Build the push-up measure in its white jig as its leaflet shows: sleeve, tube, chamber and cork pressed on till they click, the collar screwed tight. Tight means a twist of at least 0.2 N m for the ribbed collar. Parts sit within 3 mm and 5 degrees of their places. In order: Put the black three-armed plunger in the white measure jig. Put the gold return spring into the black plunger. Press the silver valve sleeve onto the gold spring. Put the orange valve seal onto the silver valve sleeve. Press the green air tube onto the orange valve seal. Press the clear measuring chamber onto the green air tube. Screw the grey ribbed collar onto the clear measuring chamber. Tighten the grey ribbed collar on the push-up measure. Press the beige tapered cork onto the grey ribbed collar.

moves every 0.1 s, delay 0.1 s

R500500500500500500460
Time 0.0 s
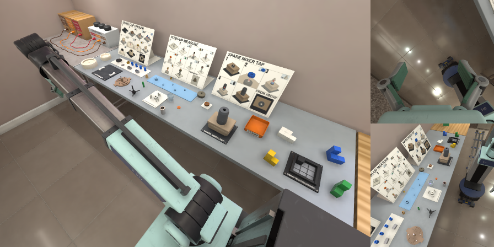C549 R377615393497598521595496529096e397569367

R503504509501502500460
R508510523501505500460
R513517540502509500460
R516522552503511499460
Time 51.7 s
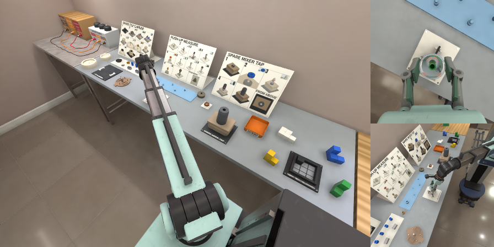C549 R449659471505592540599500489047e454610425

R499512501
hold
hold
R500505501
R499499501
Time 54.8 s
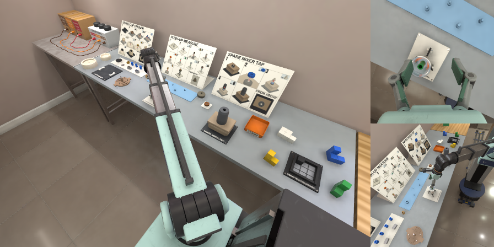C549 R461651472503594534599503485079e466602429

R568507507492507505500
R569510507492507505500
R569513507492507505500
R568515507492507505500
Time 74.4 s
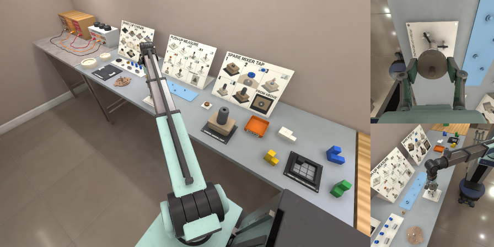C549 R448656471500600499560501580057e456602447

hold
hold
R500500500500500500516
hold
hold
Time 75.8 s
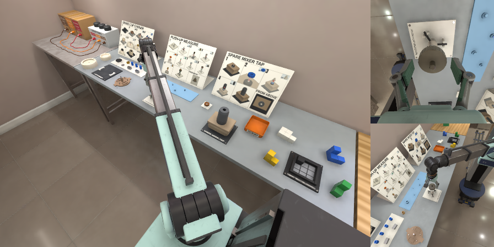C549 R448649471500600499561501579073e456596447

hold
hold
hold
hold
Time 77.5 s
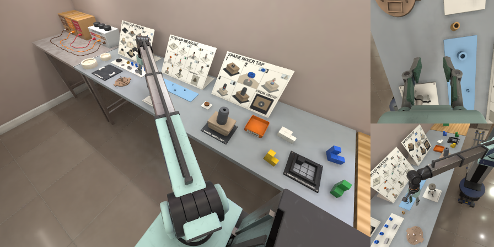C549 R424659517477595522567499574044e445609483

R498535557509503510500
R497535546507502508500
R497534533505502506500
R498525519
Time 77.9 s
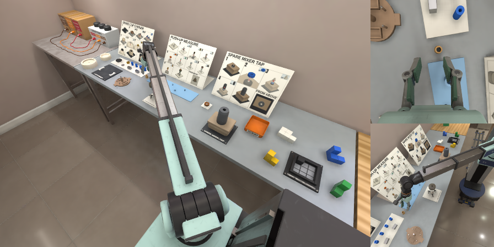C549 R423670535468590531569500572044e448621494

hold
hold
R500501501501500500500
hold
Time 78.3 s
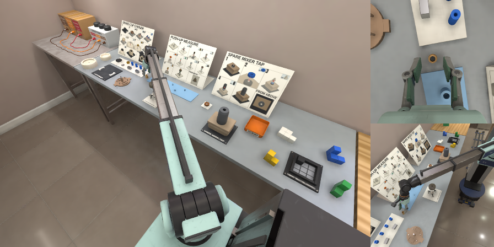C549 R423675538467588533570500571044e449625495

hold
R498509502
R496518503
R495523505
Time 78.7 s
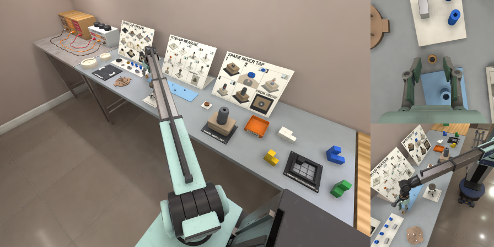C549 R423677538467588533570500571044e448627495

R496523504
R497516503
hold
hold
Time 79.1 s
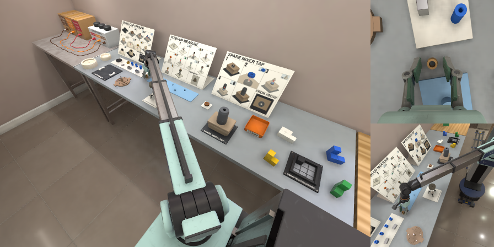C549 R421683539467588533570500571044e447632496

hold
hold
R501500500500500500463
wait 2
R500500500
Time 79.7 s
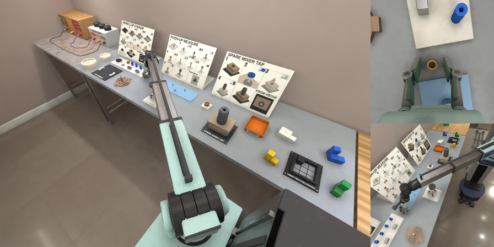C549 R422683539467588533570500571035e447632497

hold
hold
R500496500
R500489500
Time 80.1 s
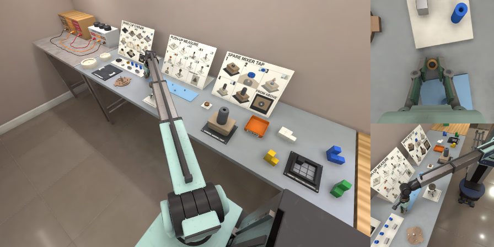C549 R421683539467588533570500571021e447632497

R501480496
R504472490
R508468479
R514467466
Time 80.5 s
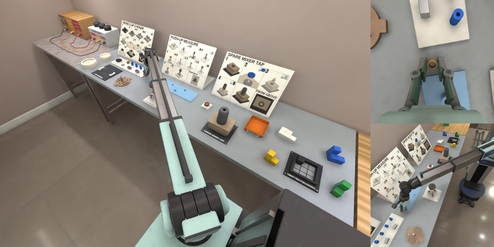C549 R422675537467588533570500571021e448625494

R518467455
R521467448
R522469443500499500500
R523470441
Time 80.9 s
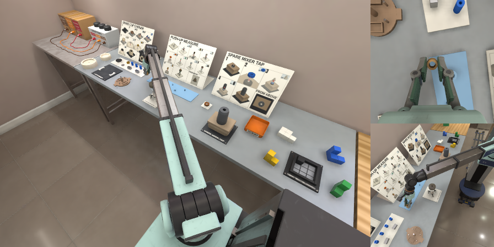C549 R428665522467588533570500571021e454616479

R523470441
R524470441
R524470441
R524470441
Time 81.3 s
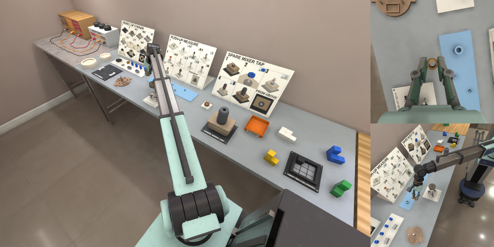C549 R436656504466588533569499572021e461608461

R524471441
R524470441
R523472442
R522473445
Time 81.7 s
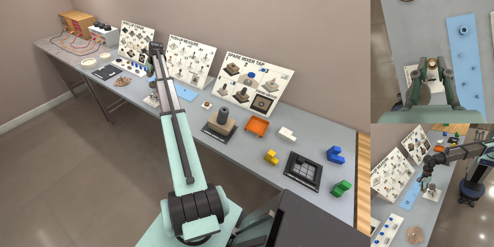C549 R443646485466588533570499572021e468600442

R519481452
R515490461
R510498473
R506501485
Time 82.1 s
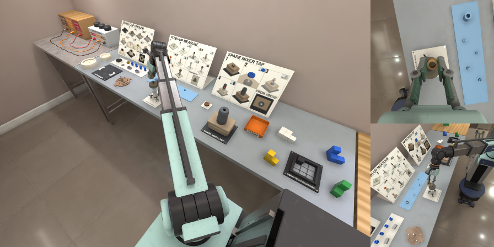C549 R448642472466588533569500572021e473597429

R503501493
hold
hold
hold
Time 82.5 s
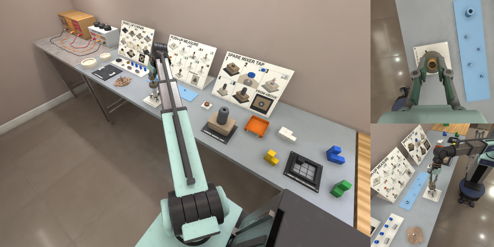C549 R449642470466588533569500572021e474597427

R500503500
R499506500
R499510500
R499512500
R500513500500500499500
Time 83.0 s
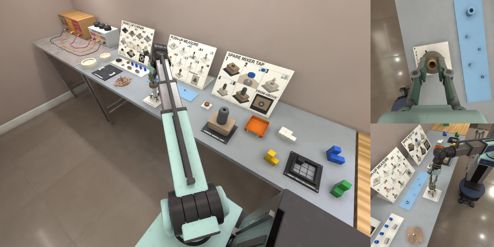C549 R449644470466588533569500572021e474599427

R500514500
R500514500
R500513500
R500512500
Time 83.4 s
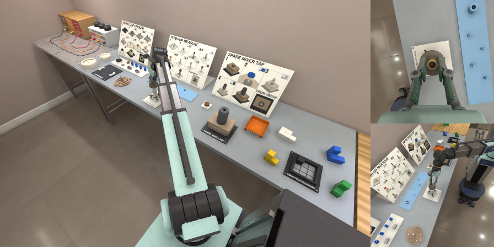C549 R449649470467588533569499572021e473602427

R500512499
R500512500
hold
hold
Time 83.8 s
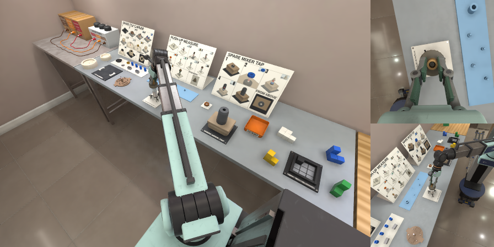C549 R449649470466588534569499572021e473603427

R499505501
R499499501
R499498501
hold
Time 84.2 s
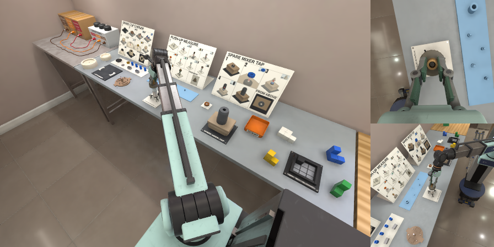C549 R449649470467588533569499572021e473602427

R500498500
hold
hold
hold
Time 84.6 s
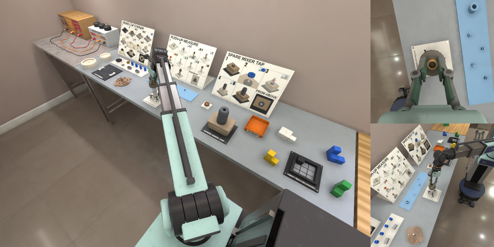C549 R449648470467588533569499572021e473602427

R500499500500500500540
R500499500500500500540
R500499500500500500540
R500500500500500500538
hold
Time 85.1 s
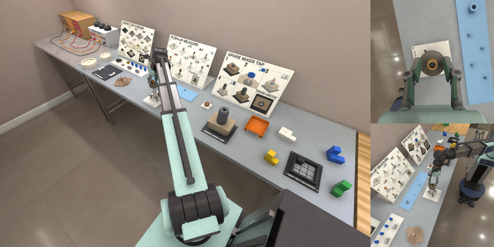C549 R449648470467588533569499572061e473602427

hold
hold
hold
R500498500
